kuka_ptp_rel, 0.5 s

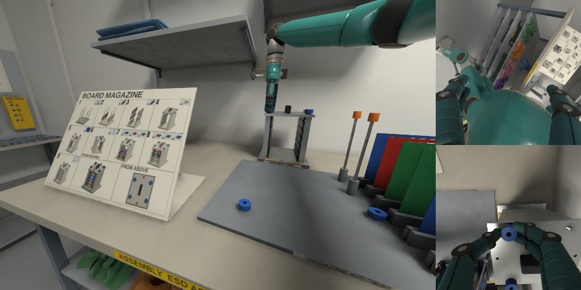R joints 65 91 -42 63 92 -102 58, 430 -616 211, 2 0 -100, 37 -93 1, 17, tips 0 -19 145, 12 15 146, -12 16 146. L joints -53 30 52 131 -61 87 -59, 94 363 85, 40 -71 -58, 61 -27 75, 126, tips 0 75 145, 12 -74 147, -12 -74 147. Torso joints 478. Base. Head -46 16. Camera 173 -67 229, 67 -69 -28, -72 -70 0

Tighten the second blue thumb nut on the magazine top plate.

R: PTP_REL {A1 -0.77, A2 -0.45, A3 1.58, A4 0.05, A5 -1.27, A6 -0.65, A7 56.85}
R: GRIP(2.0)
